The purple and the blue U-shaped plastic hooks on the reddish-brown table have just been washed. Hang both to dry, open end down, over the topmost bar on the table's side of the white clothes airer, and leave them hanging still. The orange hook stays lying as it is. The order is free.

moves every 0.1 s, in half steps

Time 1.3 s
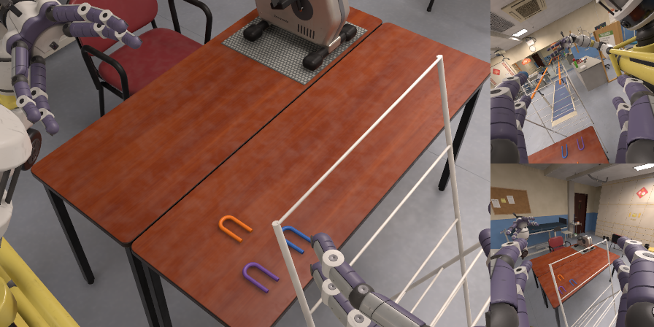C548 R550662359482508598598498518202t529383735i529616735m471616735r471384735e523724191 L419684476566508426430543443201t529617735i529383734m471383734r471617734e335792535

hold
Le481494504
Le446486511
Le424478513
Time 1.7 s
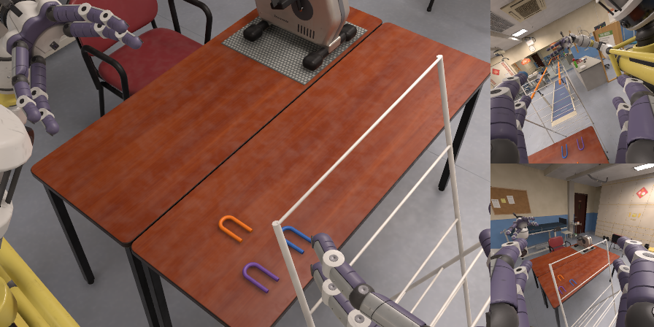C548 R550662359482508598598498518202t529383735i529616735m471616735r471384735e523724191 L419684476566509425430543443201t529617735i529383734m471383734r471617734e330790536

Le417474512
Le419472508
Le422472506
Le421468505
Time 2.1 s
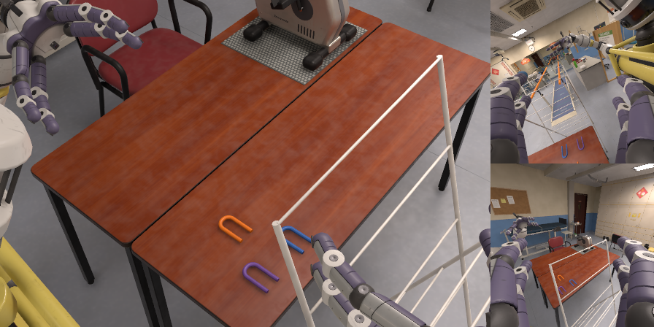C548 R550662359482508598598498518202t529383735i529616735m471616735r471384735e522724191 L419684476566509425430543444201t529617735i529383734m471383734r471617734e313783539

Le425468503
Le428464501
Le430462500
Le433460498
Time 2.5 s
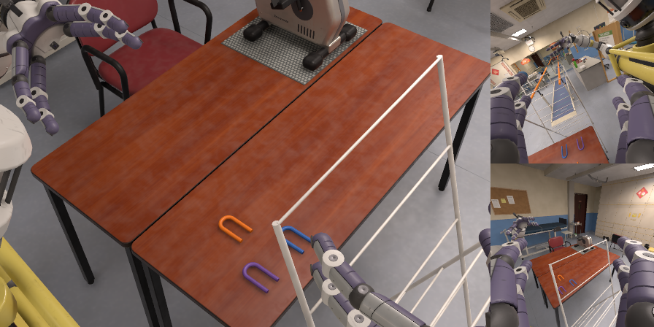C548 R550662359482508598598498518202t529383735i529616735m471616735r471384735e523724191 L419684476566509425430544444201t529617735i529383734m471383734r471617734e299775540

Le437458495
Le439456494
Le440456493
Le447456492
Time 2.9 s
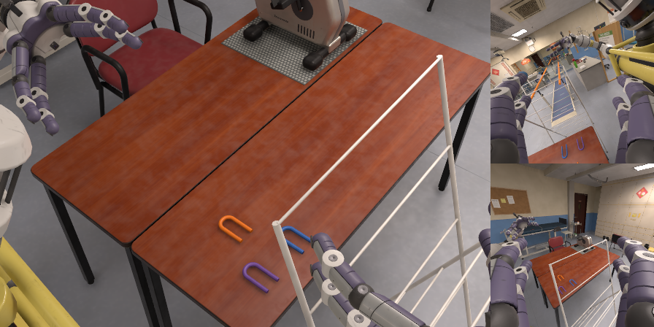C548 R550662359482508598598498518202t529383735i529616735m471616735r471384735e523724191 L419684476566509425430543444201t529617735i529383734m471383734r471617734e286766539

Le448456491
Le453456491
Le454458490
Le459456489
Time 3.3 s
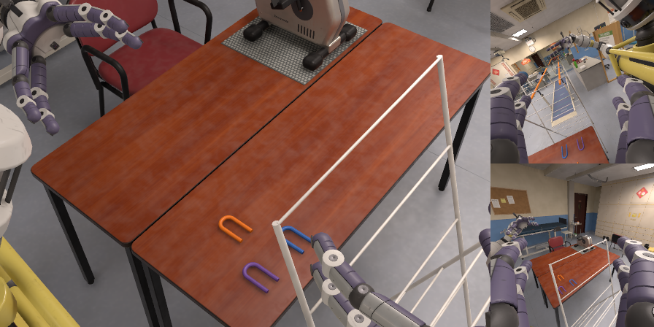C548 R550662359482508598598498518202t529383735i529616735m471616735r471384735e522724191 L419684476566509425430543443201t529617735i529383734m471383734r471617734e277757538

Le462460490
Le463464489
Le468462489
Le476470491
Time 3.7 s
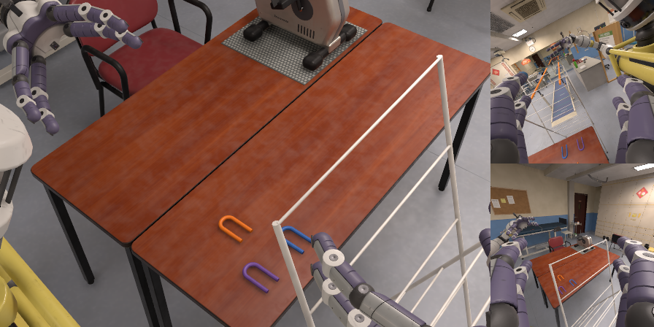C548 R550662359482508598598498518202t529383735i529616735m471616735r471384735e523724191 L419684476566509425430543443201t529617735i529383734m471383734r471617734e270748536

hold
hold
hold
hold
L516510495497498502500t500493500i500507500m500507500r500493500
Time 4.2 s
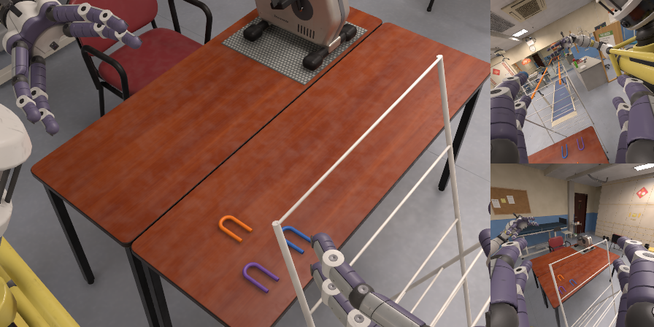C548 R550662359482508598598498518202t529383735i529616735m471616735r471384735e522723191 L419684476566509425430543443201t529617735i529383734m471383734r471617734e268747535

L536520490493496504500t500488500i500512500m500512500r500488500
L558534484488494507500t500489500i500512500m500512500r500488500
L570542482485490509500t500491500i500511500m500511500r500489500
L579550481482488508500t500494500i500511500m500511500r500489500e524512509
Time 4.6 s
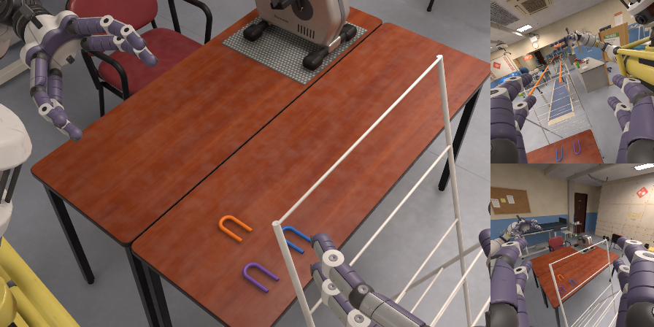C548 R550662359482508598598498518202t529383735i529616735m471616735r471384735e522723191 L430691472569506428430535437181t529604735i529397735m471397735r471603735e274750537

L582554482480488509500t500495500i500511500m500511500r500489500
L583560483478486510500t500494500i500511500m500511500r500489500
L584564485477484512500t500493500i500511500m500511500r500489500
L580564485478486510500t500492500i500511500m500511500r500489500
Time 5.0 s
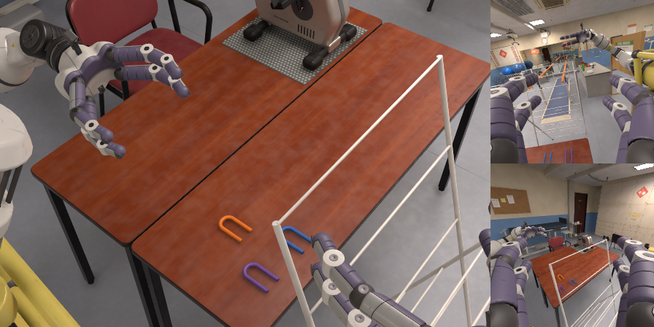C548 R550662359482508598598498518202t529383735i529616735m471616735r471384735e523724191 L449703468574501433434518427159t529595735i529411735m471411735r471589735e282754540

L580566485478486510500t500492500i500511500m500511500r500489500e531512509
L579570488478486510500t500491500i500505500m500505500r500496500
L575572488478484510500t500491500i500505500m500505500r500495500
L572578492478484510500t500491500
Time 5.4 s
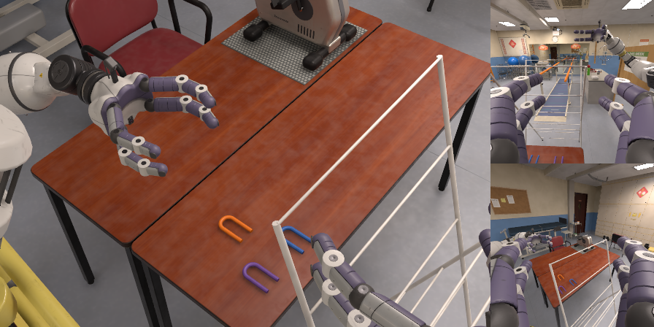C548 R550662359482508598598498518202t529383735i529616735m471616735r471384735e523724191 L466718466580496440440500420139t529585735i529420735m471420735r471580735e290759542

L570580493480484509500t500501500i500505500m500505500r500495500
L569582494483484510500t500495500i500515500m500515500r500485500
L560578495483484510500t500500499i500502500m500502500r500498500
L552576497485484509500t500489500i500509500m500509500r500491500
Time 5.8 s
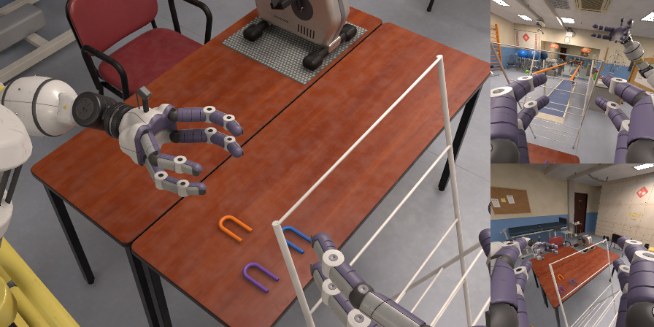C548 R550662359482508598598498518202t529383735i529616735m471616735r471384735e523724191 L481735464586493449449484416123t529579735i529430735m471430735r471570735e299762543

L544572500489484509500t500498500i500492500m500492500r500508500
L538570498491484508500
L536570497492484507500t500503500e537426515
L535574500493482509500e541434515
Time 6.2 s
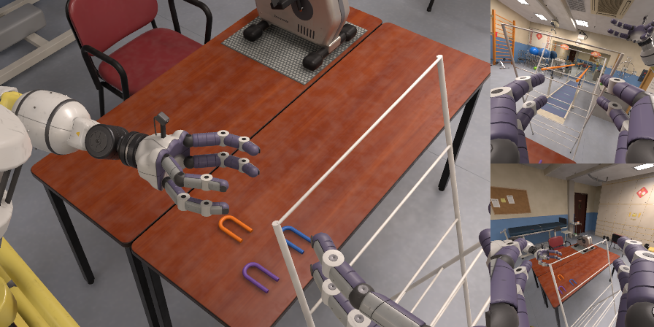C548 R550662359482508598598498518202t529383735i529616735m471616735r471384735e523724191 L490748463590492458457475413127t529577735i529424735m471424735r471576735e306756545

L534580503494480510500
L532586500497480511500
L530586499499478510500
L525586499500478512500
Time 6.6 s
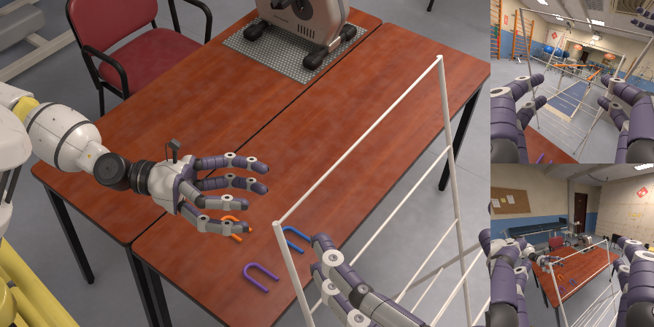C548 R550662359482508598598498518202t529383735i529616735m471616735r471384735e523724191 L498767464596495473473470409129t529578735i529423735m471423735r471577735e318751547

L521582497502478511500
L516580495504476511500
L513582495504476511500
L509576495507476512500
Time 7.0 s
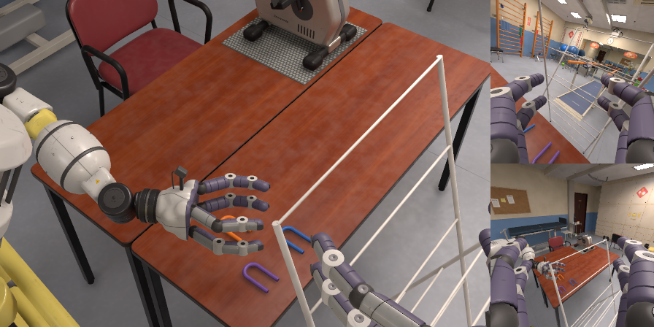C548 R550662359482508598598498518202t529383735i529616735m471616735r471384735e523724191 L502785464599502490491470405129t529578735i529423735m471423735r471577735e331753546

L506574494507476512500
L505572492507476512500e578522486
L503572494509476511500e580528483
L500572493510474513500
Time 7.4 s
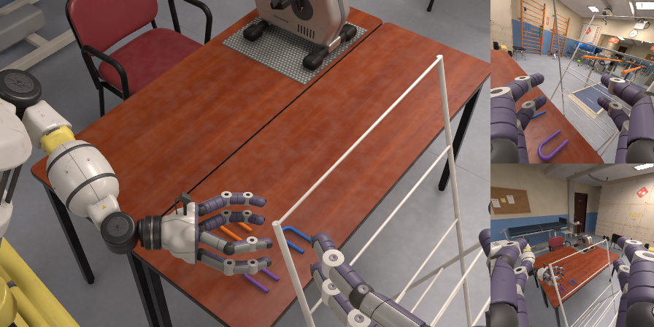C548 R550662359482508598598498518202t529383735i529616735m471616735r471384735e523724191 L503801464599509507509476403129t529578735i529423735m471423735r471577735e346758543

L499574491511474514500
L499570491511474514500
L498574492509474515500
L498578492509472515500e589546459
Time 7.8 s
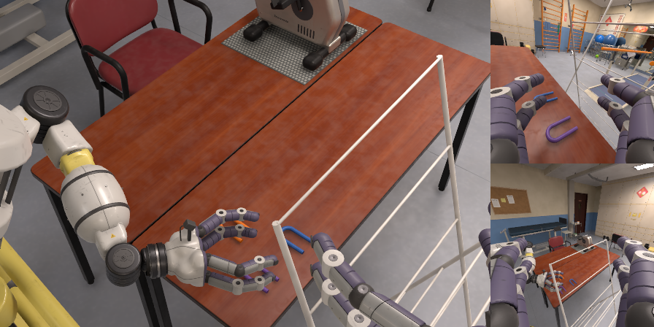C548 R550662359482509598598498518202t529383735i529616735m471616735r471384735e523724191 L502815463596516524526485405129t529578735i529423735m471423735r471577735e362768537

L497582490512472516500e609528449
L498580492512472516500e601530447
L499572494509476515500
L500560496505482513500
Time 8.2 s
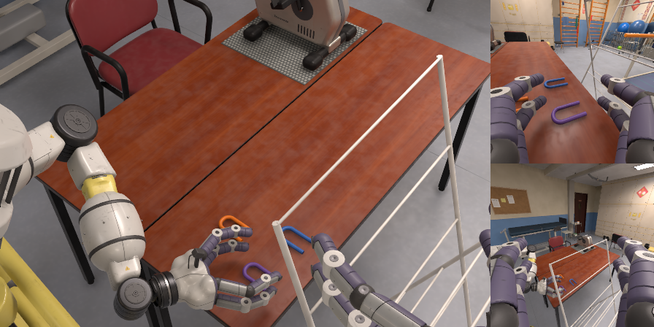C548 R550662359482508598598498519202t529383735i529616735m471616735r471384735e523724191 L501834463587523544546497411129t529578735i529423735m471423735r471577735e381776526

L503544498501488509500
L504524500500492504500
L503512501
hold
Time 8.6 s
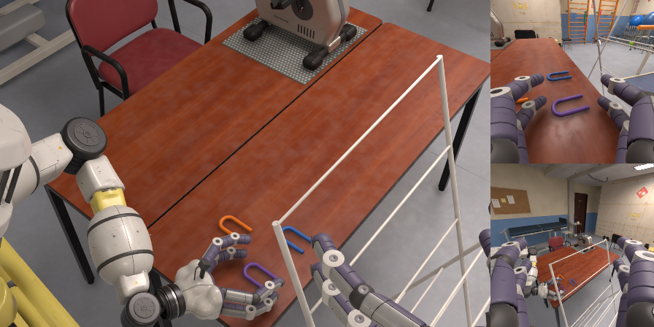C548 R550662359482508598598498518202t529383735i529616735m471616735r471384735e523724191 L501841463583525550552500415129t529578735i529423735m471423735r471577735e385781522

hold
hold
hold
L500504500
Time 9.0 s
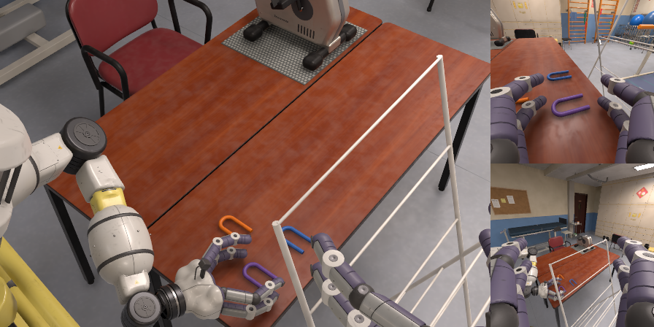C548 R550662359482508598598498518202t529383735i529616735m471616735r471384735e522724191 L501841463583526550552500415129t529578735i529423735m471423735r471577735e385781522

L499508503
L499510503
L499510503
L501510502
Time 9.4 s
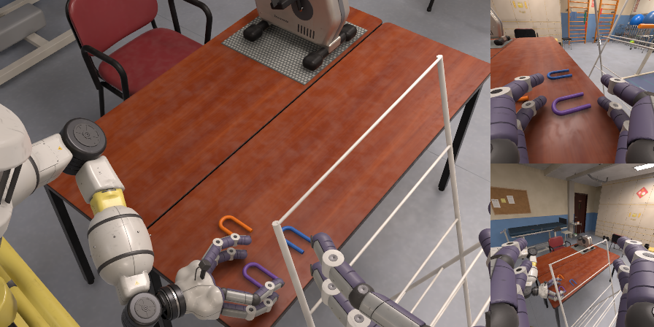C548 R550662359482508598598498518202t529383735i529616735m471616735r471384735e523724191 L501843464583526550552500414129t529578735i529423735m471423735r471577735e384782522

L501510502
L500510500
L500510500
L500508500
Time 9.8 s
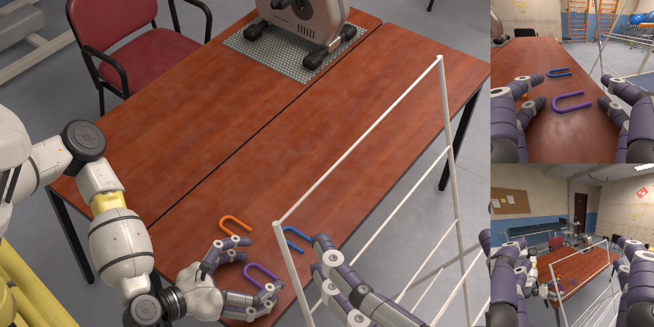C548 R550662359482508598598498518202t529383735i529616735m471616735r471384735e523724191 L501845464583526550552500414129t529578735i529423735m471423735r471577735e384783522

L500508500
L500510500
L500500500
hold
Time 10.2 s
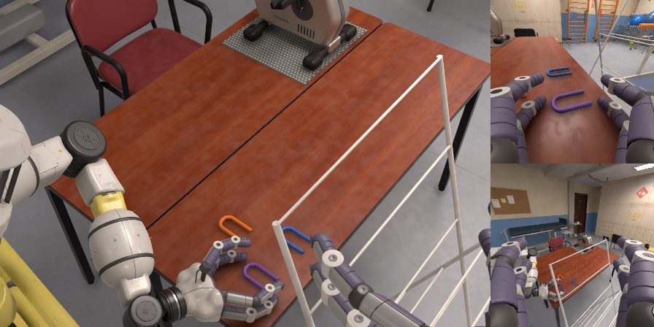C548 R550662359482508598598498518202t529383735i529616735m471616735r471384735e523724191 L501845464583525550552500414129t529578735i529423735m471422735r471577735e384783522

L500500500
Lr500501500
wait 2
L499502498t500495500i500504500m500504500r500496500
L497502499501500497500t500488500i500512500m500512500r500489500
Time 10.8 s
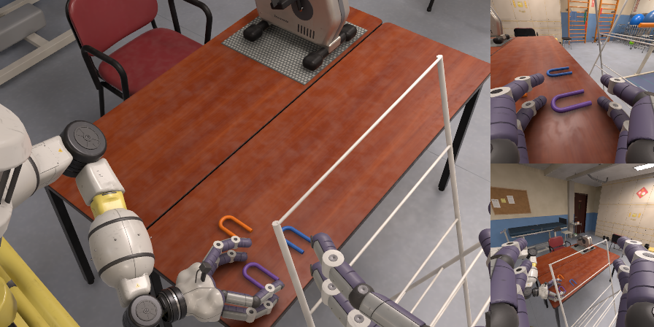C548 R550662359482508598598498518202t529383735i529616735m471616735r471384735e523724191 L501845464583525550552500414125t529575735i529424735m471424735r471576735e384783522

L497502499502500496500r500488500
Lt500491500i500512500m500512500r500488500
L499502498502500499500t500489500i500512500m500512500r500488500
Lt500496500i500503500m500504500r500496500
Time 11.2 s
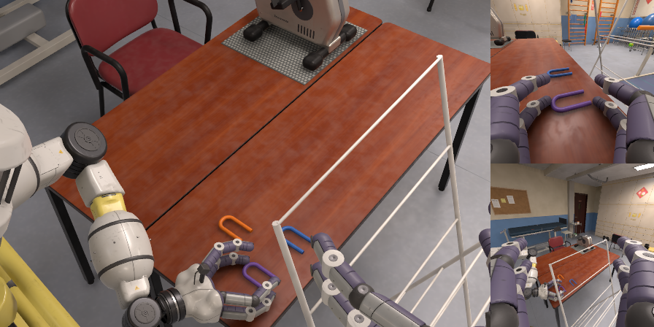C548 R550662359482508598598498518202t529383735i529616735m471616735r471384735e523724191 L501845463583523551552500415095t529561735i529439735m471436735r471564735e384784521

L500502500502500499500t500500499i500502500m500503500r500496500
Lt500501499i500502499m500506499r500494499
L500502500500500500500
hold
hold
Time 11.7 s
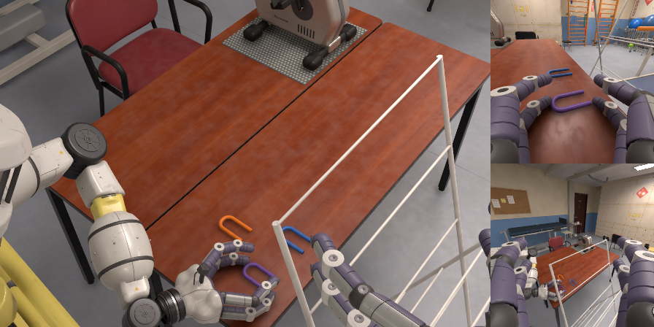C548 R550662359482508598598498518202t529383735i529616735m471616735r471384735e523724191 L501845463583523551552500415093t529561734i529442734m471436734r471564734e384784521

L500490500503502501500i500501500
L499476503503504501500
L500456507506508499500
L500438512511512496500
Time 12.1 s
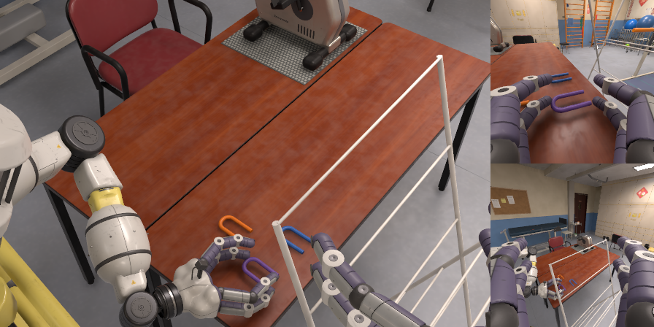C548 R550662359482508598598498518202t529383735i529616735m471616735r471384735e523724191 L501840464585521548549502413093t529561734i529442734m471436734r471564734e384780523

L501418518518518494500
L502404522521524492500
L504400526522526490500
L505400527523526488500
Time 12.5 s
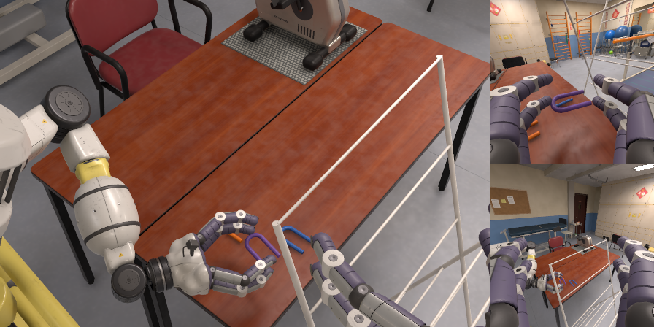C548 R550662359482508598598498518202t529383735i529616735m471616735r471384735e522724191 L501818468594508534533515407093t529561734i529442734m471436734r471564734e376762533

L505400527525526487500
L506398526525526487500e442400532
L509400527524524486500e444404526
L512400528524524486500
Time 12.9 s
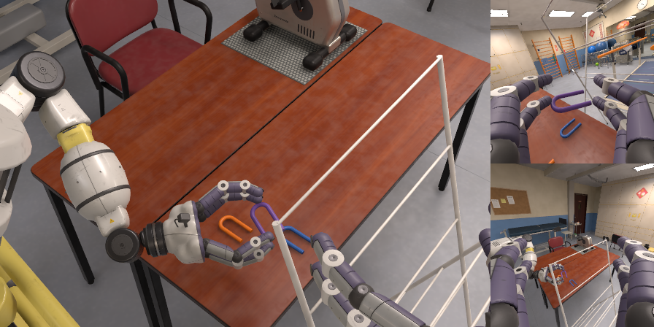C548 R550662359482508598598498518202t529383735i529616735m471616735r471384735e522723191 L503795473599494516517530406093t529561734i529442734m471436734r471564734e364740540

L514400527522524487500
L514396524522522487500
L516396523524522486500e446426507
L519398524522520487500e454428501
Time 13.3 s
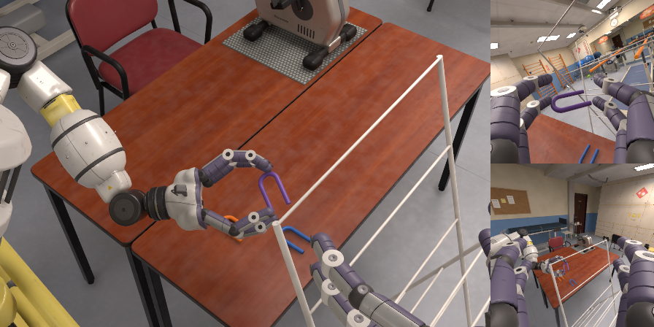C548 R550662359482508598598498518202t529383735i529616735m471616735r471384735e522724191 L507773477598482497506545411093t529561734i529442734m471436734r471564734e351724543

L523396523522520487500e460436498
L523398519523518488500e463444496
L526398517523516488500e471446494
L529398513522516490500e475452494
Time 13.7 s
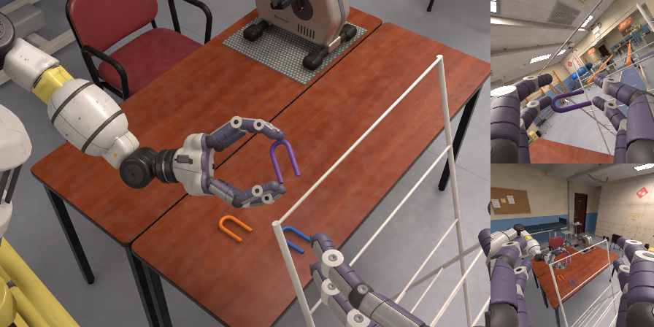C548 R550662359482508598598497518202t529383735i529616735m471616735r471384735e523724191 L511753480596476482499557418093t529561734i529442734m471436734r471564734e343710543

L533396513522516490500e472480500
L533394513524514490500e478482499
L534400510525512492500e498462489
L540396504525512492500e510444482
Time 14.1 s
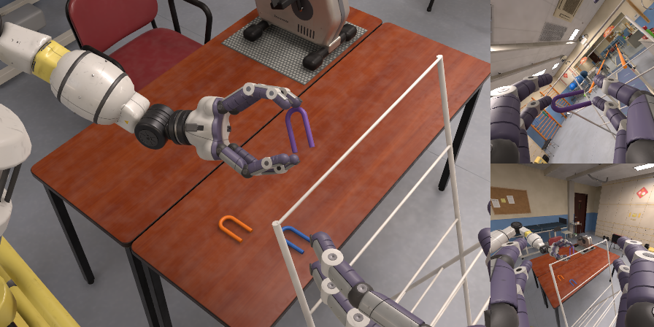C548 R550662360482508598598497518202t529383735i529616735m471616735r471384735e522723191 L519728481590475465494573432093t529561734i529442734m471436734r471564734e339703541

L546400499526512494500e521436476
L547400498527510495500e527428470
L550404494530508499500e533418462
L551406488532508500500
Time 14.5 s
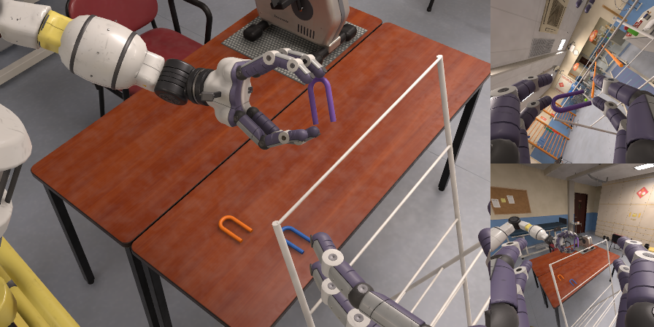C548 R550662359482508598598497519202t529383735i529616735m471616735r471384735e523724191 L530707479586482452491587451093t529561734i529442734m471436734r471564734e346687534

L554416485533506501500e538430459
L555426484533506501500
L553436483533506501500e548428444
L551446479534506503500e547436442
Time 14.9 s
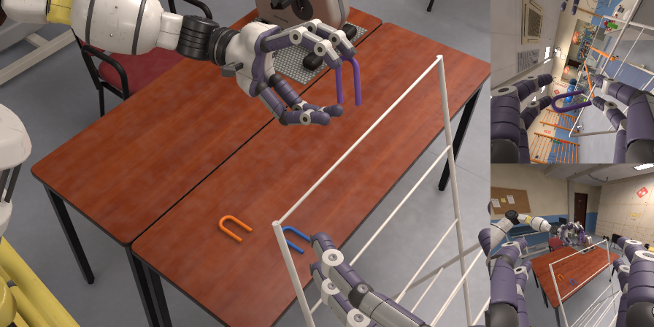C548 R550662359482508598598498518202t529383735i529616735m471616735r471384735e523723191 L541693475582497442487596476093t529561734i529442734m471436734r471564734e356670522

L549460476535504505500e548442439
L547468477535504505500e550448440
L542482477534506506500e550462447
L541494478533506504500e551466444
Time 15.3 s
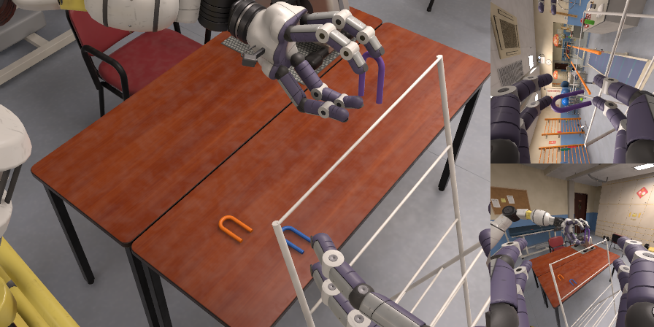C548 R550662359482508598598498518202t529383735i529616735m471616735r471384735e523724191 L550688469577516439483598504093t529561734i529442734m471436734r471564734e368659509

L533506481530506503500
L527510482525506504500
L518512487520506502500
L512510493513504502500
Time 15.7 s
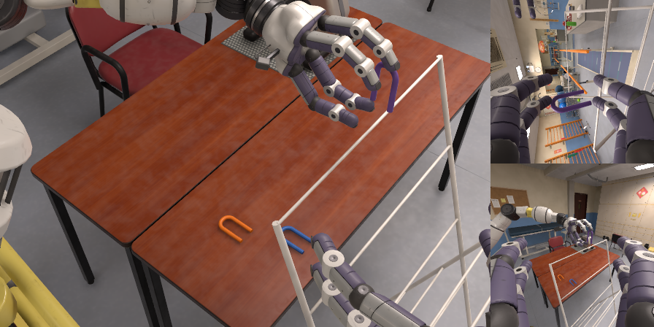C548 R550662359482508598598498518202t529383735i529616735m471616735r471384735e523724191 L555691466573529438482596523093t529561734i529442734m471436734r471564734e378654498

L505508497507500500500
L503504498
L502500499502500499500
L500500500
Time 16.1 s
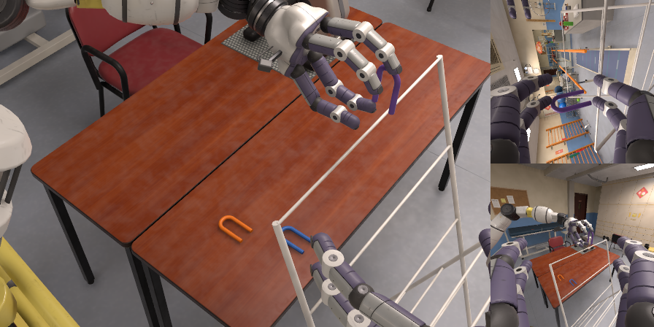C548 R550662359482508598598498518202t529383735i529616735m471616735r471384735e523724191 L556691466573530439482595525093t529561734i529442734m471436734r471564734e379654497

hold
hold
hold
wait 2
L497512502
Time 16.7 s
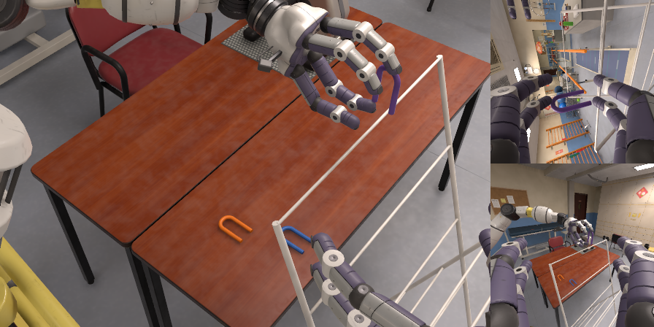C548 R550662359482508598598498518202t529383735i529616735m471616735r471384735e523724191 L556691466573530439482595525093t529561734i529442734m471436734r471564734e379654497

L495528503
L495548503
L497560502
L499564498500494500500
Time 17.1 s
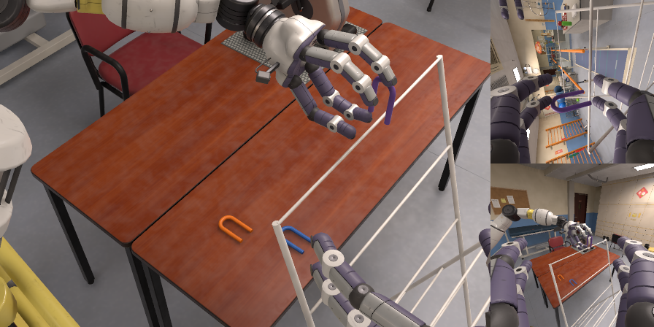C548 R550662359482508598598498518202t529383735i529616735m471616735r471384735e523724191 L555701466573530439482595525093t529561734i529442734m471436734r471564734e378657500

L500560496500488500500
L500546493500486500500
L500534493500484500500
L500532493501482502500
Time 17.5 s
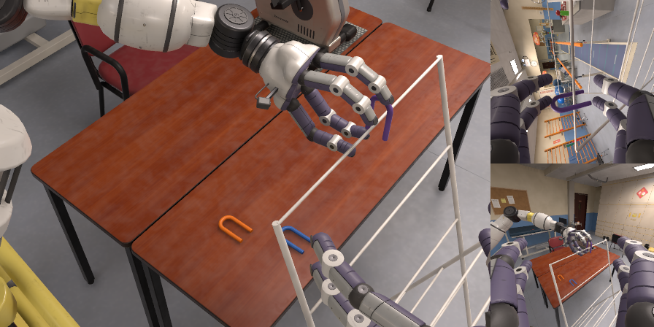C548 R550662359482508598598498518202t529383735i529616735m471616735r471384735e523724191 L556712465579529446480595523093t529561734i529442734m471436734r471564734e375659505

L500530493501482502500
L502528492500486500500
L501528495500488500500
L501526497501490502500
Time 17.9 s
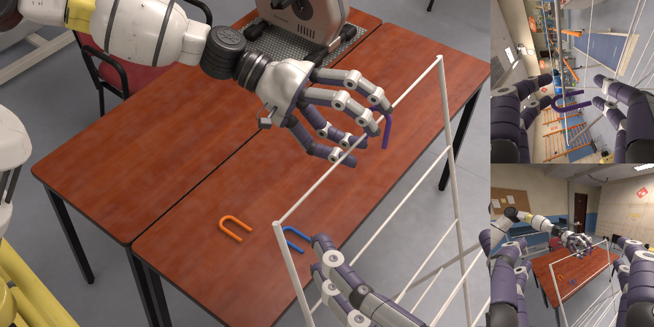C548 R550662359482508598598498518202t529383735i529616735m471616735r471384735e523724191 L557718464585529456478595521093t529561734i529442734m471436734r471564734e372661509

L500520496501494502500
L500514496500498500500
L500512500
hold
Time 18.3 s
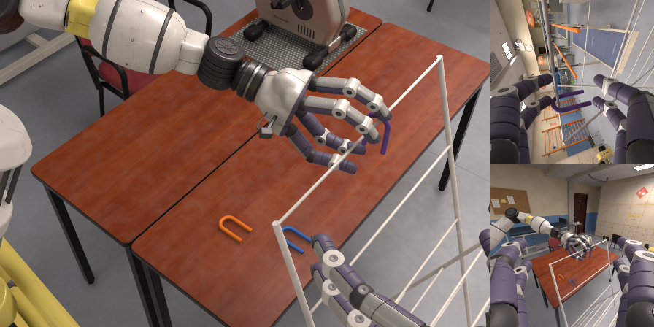C548 R550662359482508598598498518202t529383735i529616735m471616735r471384735e523724191 L557722464586530459477595520093t529561734i529442734m471436734r471564734e371663511

hold
hold
hold
hold
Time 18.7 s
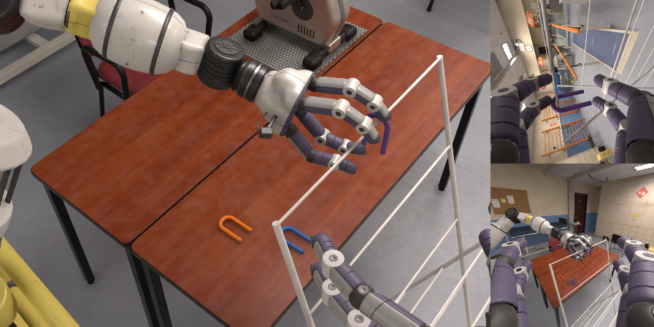C548 R550662359482508598598498518202t529383735i529616735m471616735r471384735e523724191 L557722464586530459477595520093t529561734i529442734m471436734r471564734e372663511

Lt500503501i500497501m500502500r500498500
L500500500t500510501i500488501m500494500r500506500
Lt500515500i500482500m500487500r500512500
Lt500514500i500483500m500486500r500513500
Lt500508500m500491500
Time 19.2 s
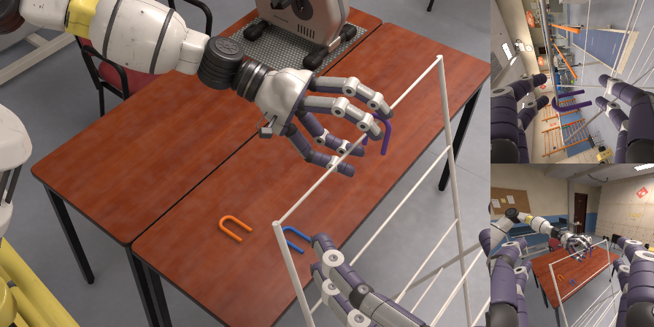C548 R550662359482508598598498518202t529383735i529616735m471616735r471384735e523724191 L557722464586530459477595520122t529575734i529427735m471426735r471574735e372663511

Lr500504500
Lm500499500
hold
hold
L487496505
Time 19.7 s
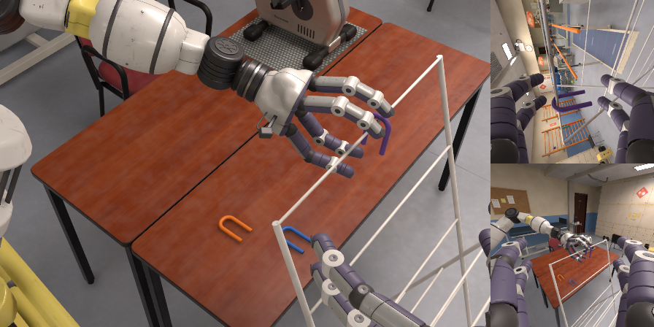C548 R550662359482508598598498518202t529383735i529616735m471616735r471384735e523724191 L556722464586530459477595520129t529578735i529423735m471423735r471578735e372663511

L470490513
L449482523
L439480527498500501500
L451480524486498504500
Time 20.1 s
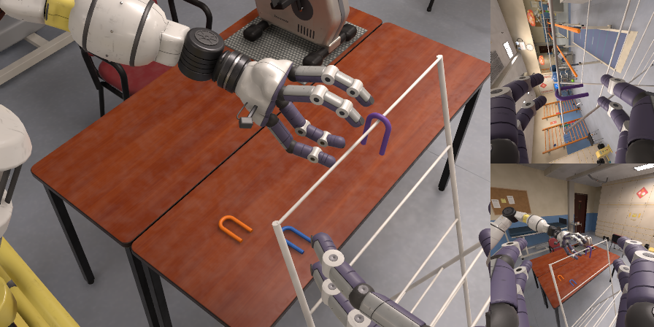C548 R550662359482508598598498518202t529383735i529616735m471616735r471384735e523724191 L547718469587529459477595520129t529578735i529422735m471423735r471578735e361661514

L473488514474496506500
L486496508466494506500
L488500507465494504500
L486504511464494505500e483536534
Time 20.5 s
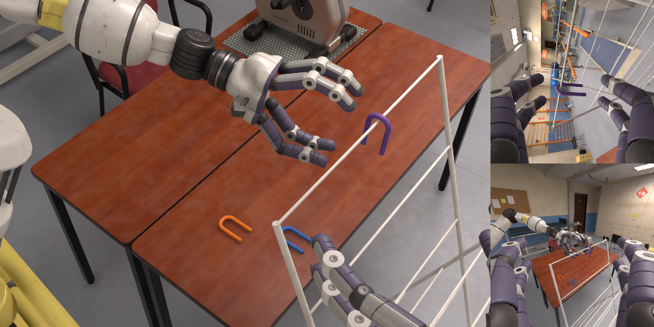C548 R550662359482508598598498518202t529383735i529616735m471616735r471384735e522724191 L542717471588523458472596493129t529578735i529422735m471423735r471578735e356665519

L485508514464494505500e482538532
L486510511464496505500
L487516513465496504500
L486518515465496504500
